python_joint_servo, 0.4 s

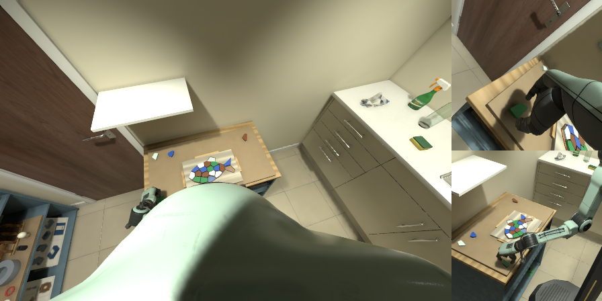R joints -62 1 89 -34 -70 44, 387 353 60, 7 -19 -98, 94 35 0, 32, tips 19 21 149, 19 92 150, 8 52 90, -13 48 79. Torso joints 800. Base. Camera 98 -11 986, 52 -9 -85, -17 -99 0
arm.servo_j([-1.076, 0.010, 1.554, -0.592, -1.214, 0.764])
arm.gripper.move(0.032)
arm.move_thumb(0.019, 0.021, 0.149)
arm.move_index(0.019, 0.092, 0.150)
arm.move_middle(0.008, 0.052, 0.090)
arm.move_ring(-0.013, 0.048, 0.079)
torso.move(0.800)
base.move(0.000, 0.000, 0.000)

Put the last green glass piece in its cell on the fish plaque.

arm.servo_j([-1.070, 0.011, 1.495, -0.598, -1.154, 0.780])
arm.move_ring(-0.013, 0.048, 0.080)
